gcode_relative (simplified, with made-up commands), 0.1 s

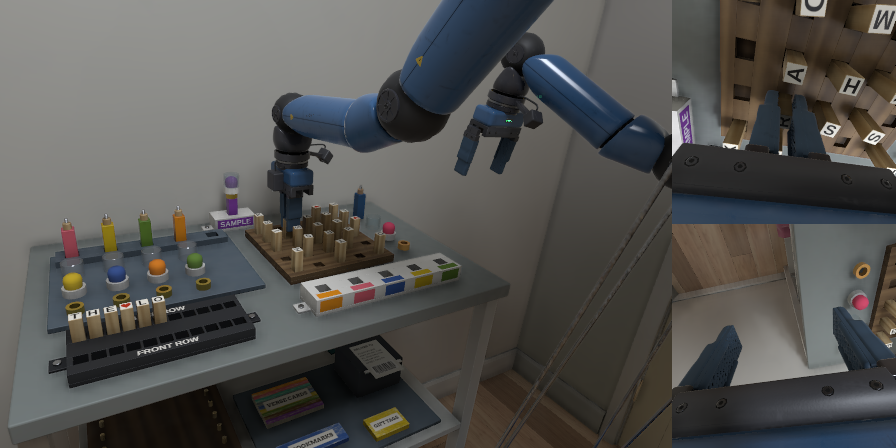R 455 -85 1028, 17 6 -98, -1 100 6, 94. L 610 267 896, 0 0 -100, -100 -5 0, 14. Base. Camera -182 630 1255, 79 -47 -38, -49 -87 6

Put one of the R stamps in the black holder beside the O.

T2 G91 G1 X0.0 Y0.2 Z0.9 A0.0 B0.0 C0.0 S0.3
